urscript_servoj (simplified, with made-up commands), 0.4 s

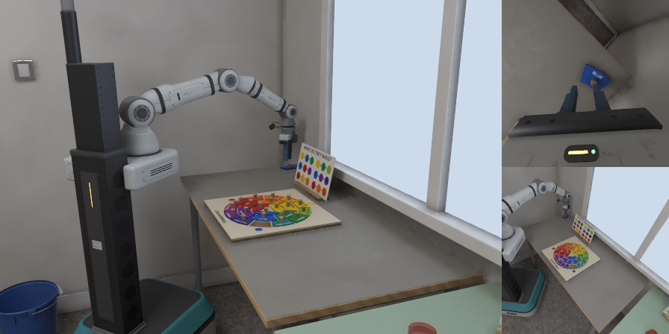R joints 30 71 51 0 59 59, 682 -365 62, -2 0 -100, 100 2 -2, 30. Torso joints 521. Base. Camera -1224 -1162 575, 85 45 -26, 46 -89 -2
servoj([0.5287, 1.2321, 0.8942, -0.0054, 1.0295, 1.0244])
rq_move(186)
set_torso([0.521])
set_base([0.000, 0.000, 0.0000])

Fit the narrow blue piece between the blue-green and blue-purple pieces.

servoj([0.5163, 1.2883, 0.7861, -0.0048, 1.0722, 1.0402])
set_base([0.000, 0.000, 0.0002])
